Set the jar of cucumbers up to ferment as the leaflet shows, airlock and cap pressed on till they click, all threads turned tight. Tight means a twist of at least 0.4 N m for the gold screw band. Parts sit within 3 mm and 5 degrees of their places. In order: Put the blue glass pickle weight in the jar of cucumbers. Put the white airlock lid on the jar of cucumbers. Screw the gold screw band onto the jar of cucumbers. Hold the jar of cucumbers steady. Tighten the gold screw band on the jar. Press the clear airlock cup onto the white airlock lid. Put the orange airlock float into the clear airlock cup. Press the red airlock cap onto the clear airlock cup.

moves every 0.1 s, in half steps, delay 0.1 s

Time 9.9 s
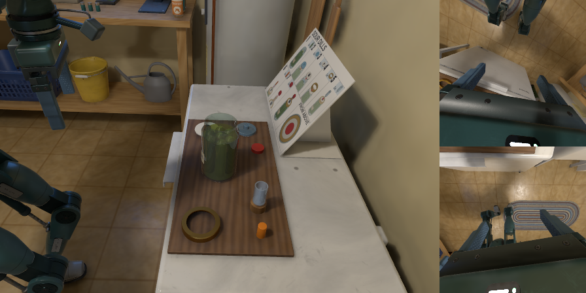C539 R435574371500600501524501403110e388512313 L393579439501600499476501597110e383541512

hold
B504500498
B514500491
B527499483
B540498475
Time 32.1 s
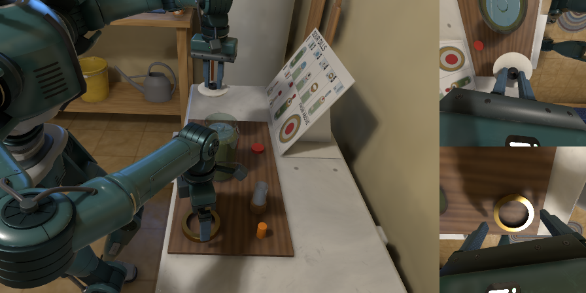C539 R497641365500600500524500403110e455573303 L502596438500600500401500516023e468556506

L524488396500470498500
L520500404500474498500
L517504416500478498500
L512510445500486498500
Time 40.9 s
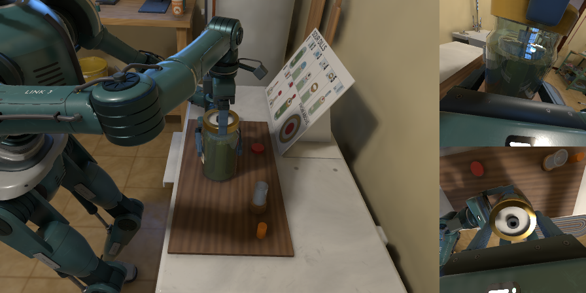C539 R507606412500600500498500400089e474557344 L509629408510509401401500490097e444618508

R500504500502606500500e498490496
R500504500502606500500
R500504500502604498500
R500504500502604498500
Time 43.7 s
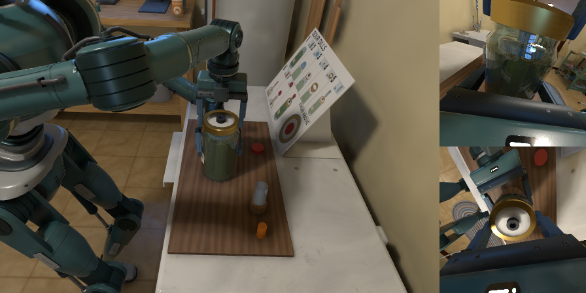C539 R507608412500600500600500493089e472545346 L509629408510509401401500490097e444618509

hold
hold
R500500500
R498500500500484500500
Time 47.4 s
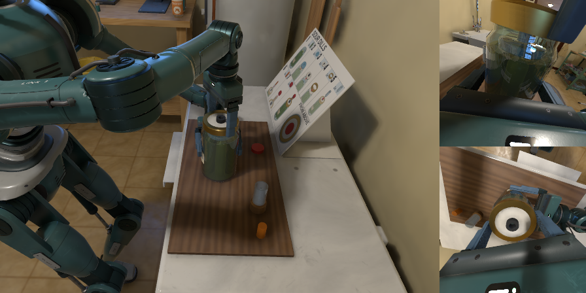C539 R507608412500600500461500592090e473552345 L509629408510509401401500490097e444618509

R502500500502600498500
R502500500502600498500
R502500500502602498500
R502500498502602498500e496482498
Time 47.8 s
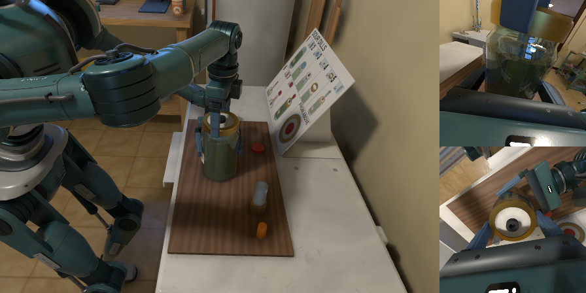C539 R506609412500600499534501594090e473550345 L509629408510509401401500490097e444618509

R502500498502592498500
R502500498502578498500
R502500498502556498500
R500500502502530500500
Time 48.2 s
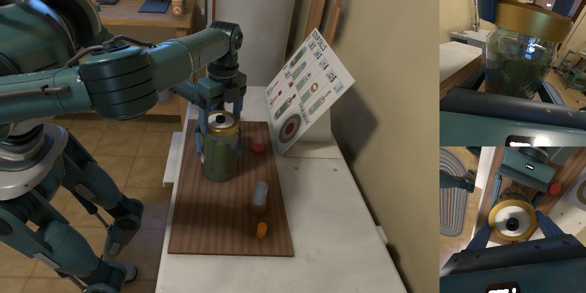C539 R507609411500600500582500557090e472547345 L508629408509509401400500491097e444618508

R500500502500510500500
hold
hold
R500500502500504500513
hold
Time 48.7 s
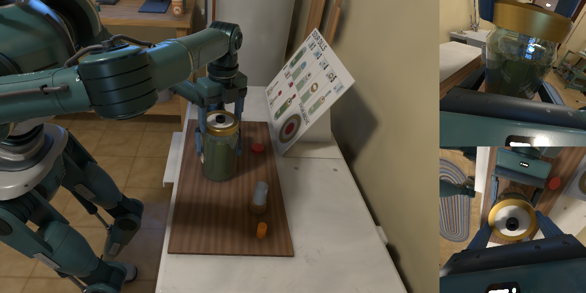C539 R507609411500600500586500552089e472547345 L508629408508509401400500492097e444618508

hold
hold
R500490500
R500474500
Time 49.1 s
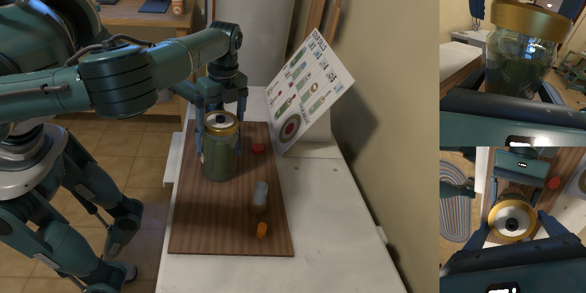C539 R507609412500600500587500550102e472547345 L508629408509508401400500491097e444618508

R509462489500502500500
R525462468500508500500
R542478448500514500460
R551504436500518500460
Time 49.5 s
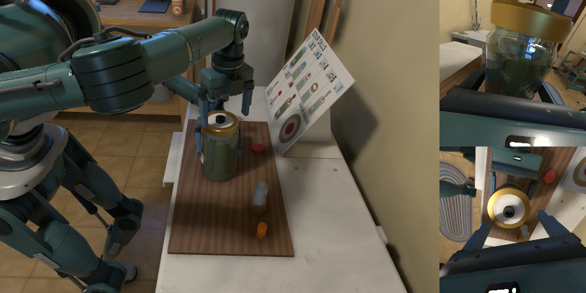C539 R510601407500600500588500547101e471544344 L508629408509508401400500491097e444618508

R554530429500520500460
R554544429500522500463
R551554434500522500500
R549560438500520500500
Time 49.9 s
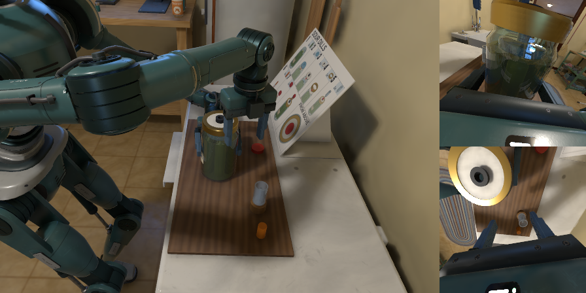C539 R522608393500600500595500532065e471548338 L508629408509508401400500491097e444618508

R544562444498520500500
R538558453498518498500
R527548468500512498500
R514540479
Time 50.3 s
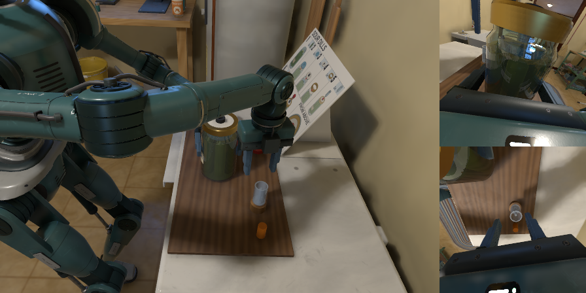C539 R531620382500600500598500519051e472556336 L508629408509508401400500490097e444618509

R507526491500502500500
R502512498
hold
hold
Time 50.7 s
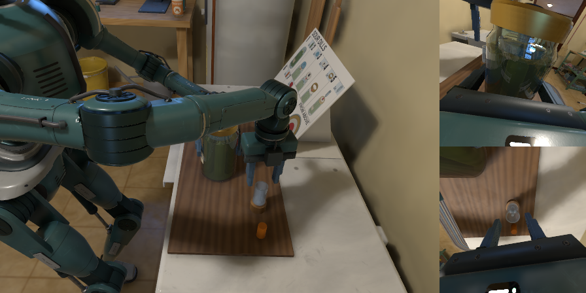C539 R532625380500600500598500517051e472559336 L508629408510509401400500490097e444618509

hold
R500512500
R500524500
R500532500
R500530502
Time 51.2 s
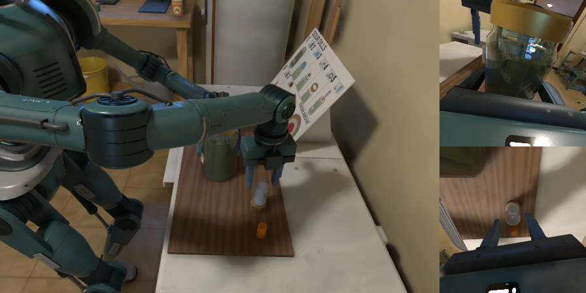C539 R532628380500600500598500517051e472560335 L508629408510509401400500490097e444618509

R500530500
R500526500
R500516500
R500506500
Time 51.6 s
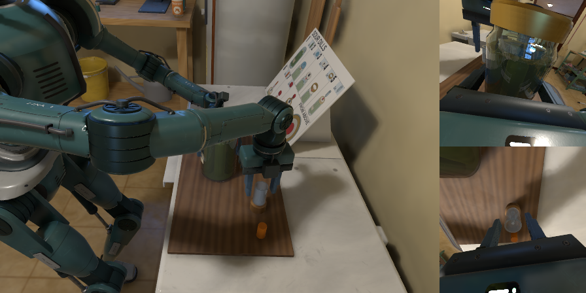C539 R532634380500600500598500517051e473563336 L508629408510509401400500490097e444618509

hold
R500500500500500500460
R500500500500500500460
R500500500500500500460
R500500500500500500460
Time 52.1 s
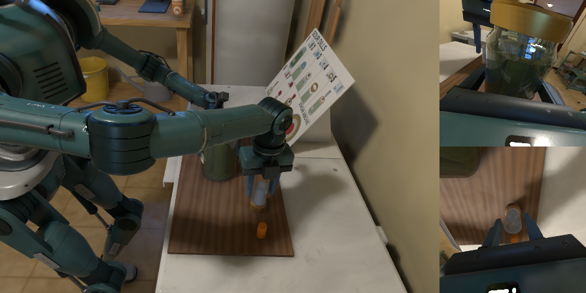C539 R532635380500600500598500517041e473564336 L508629408510509401400500490097e444618509

hold
hold
R500496500
R500482500
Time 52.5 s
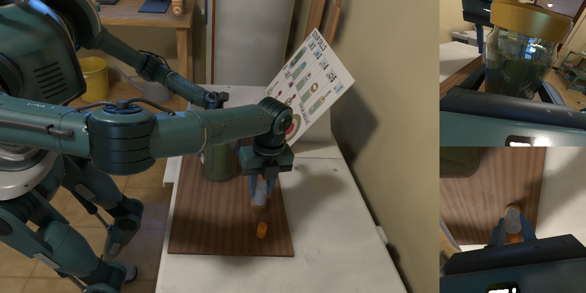C539 R532635380500600500598500517031e473564336 L508629408510509401400500490097e444618509

R500466500
R500454502
R496446506
R489432515
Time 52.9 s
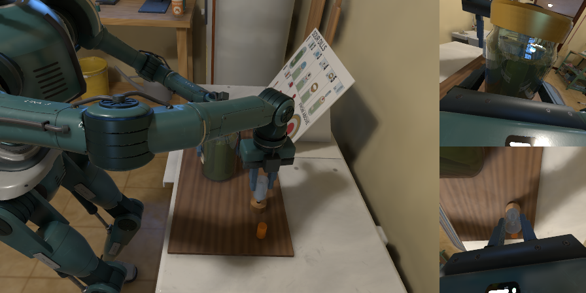C539 R532628380500600500598500517030e473561336 L508629408510509401400500490097e444618509

R482418524
R480408528
R478406528500500500500
R476408530
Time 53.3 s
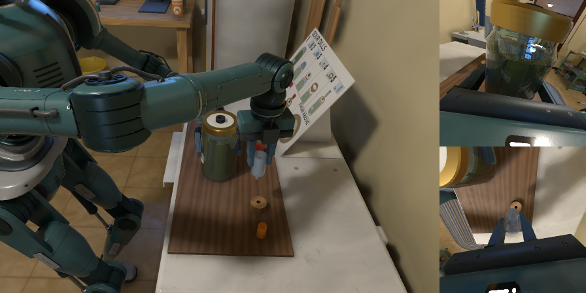C539 R529611384500600500598500518030e471552336 L508629408510509401400500490097e444618509

R473412534e489448517
R466420545
R458430556
R449448564
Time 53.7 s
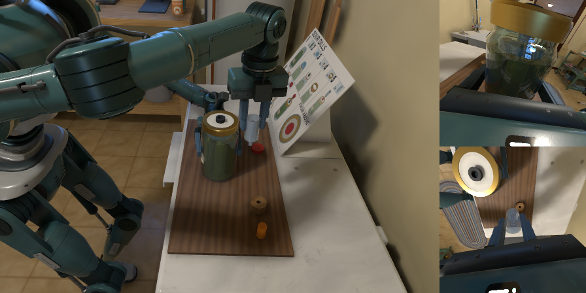C539 R522592392500600500598500518030e469541339 L508629408510509401400500490097e444618509

R444464571
R447484566
R455498558
R469510539
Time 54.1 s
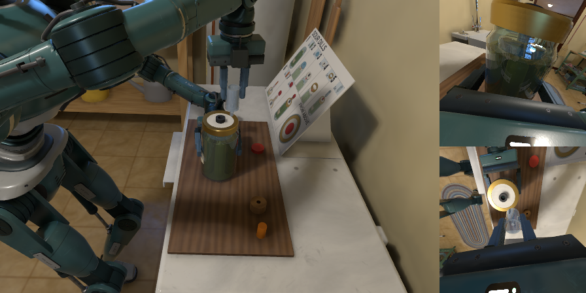C539 R511584406500600499598500518030e468536345 L508629408510509401400500490097e444618509

R484514519502500500500
R495512506
hold
hold
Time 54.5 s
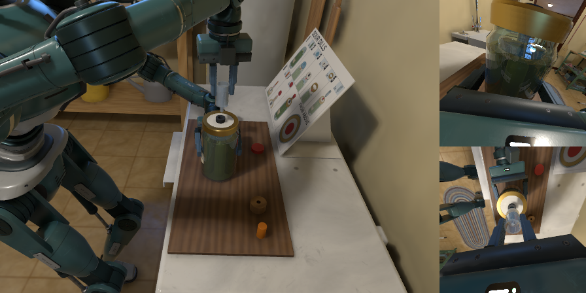C539 R507586412500600500598500518030e468536347 L508629408510509401400500490097e444618509

hold
R500512500
R498524500
R498526500
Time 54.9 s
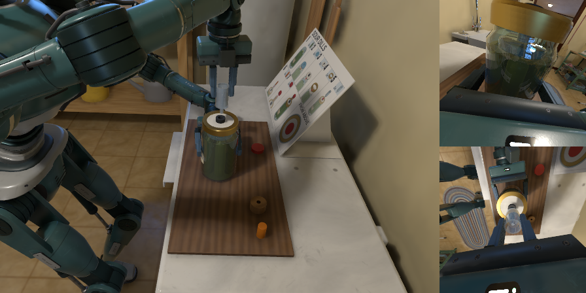C539 R506588412500600500598500518030e469536347 L508629408510509401400500490097e444618509

R498522500
R500522500
R500520500
R500516500
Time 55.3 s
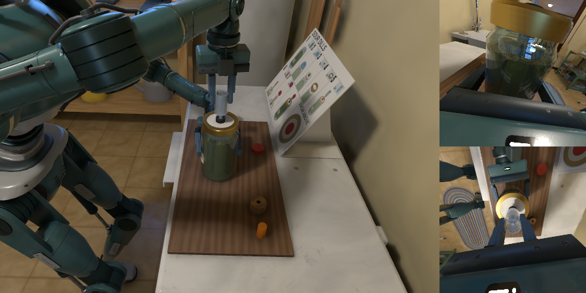C539 R506592412500600500598500518030e469538346 L508629408510509401400500490097e444618509

hold
hold
R500514500
R500518500
R500524500
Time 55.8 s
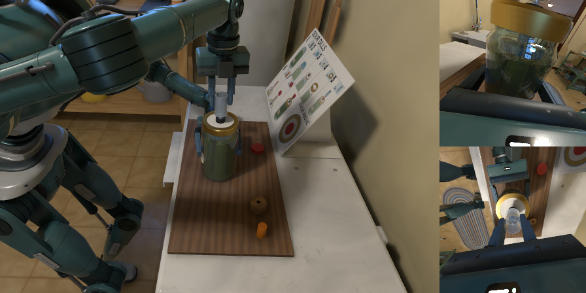C539 R506593412501600500598499517030e470539346 L508629408510509401400500490097e444618509

R502526500
R502524500
hold
R500514500
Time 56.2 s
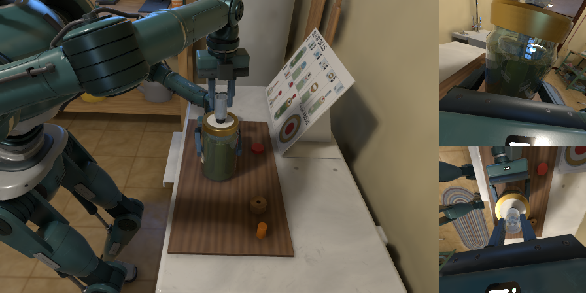C539 R506594412500600500598500517030e470539346 L508629408510509401400500490097e444618508

R500508500
R500502500
R500498500
R500496500
hold
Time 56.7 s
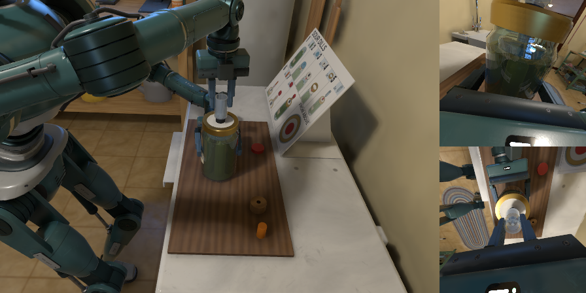C539 R506594412500600500598500518030e470539346 L508629408510509401400500490097e444618509

hold
R500498500
R500500500500500500513 L502500500500500500513
hold
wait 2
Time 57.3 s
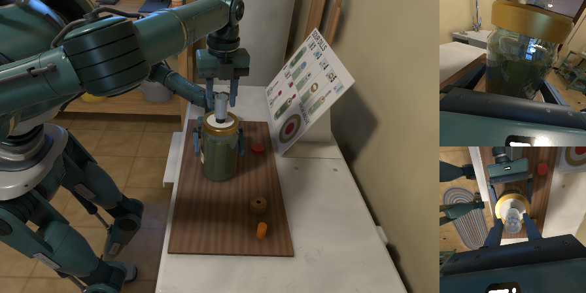C539 R506594412500600500598500518043e470539346 L509629408510508401400500490110e444618508

R500498500 L498502504
R500482500 L497500518
R502468496 L495500539
R512478477 L493500563
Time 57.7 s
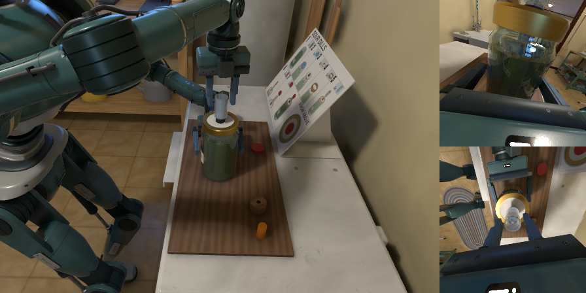C539 R506592412500600500598500518043e470538346 L508629410510509401400500490110e443618509

R524502454500500500496 L492502577502500500500
R531532437 L505506566516502501500
R535556431 L518510547532504501460
R536568427 L531512534546504500460
